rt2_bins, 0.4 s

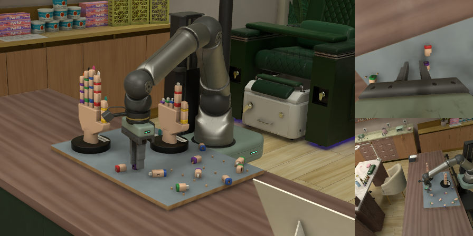R 260 -555 52, 0 0 -100, -97 24 0, 27. Base. Camera 1429 -1541 670, -68 66 -30, 69 72 3

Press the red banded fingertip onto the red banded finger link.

0 99 117 134 100 135 131 192 128 128 128
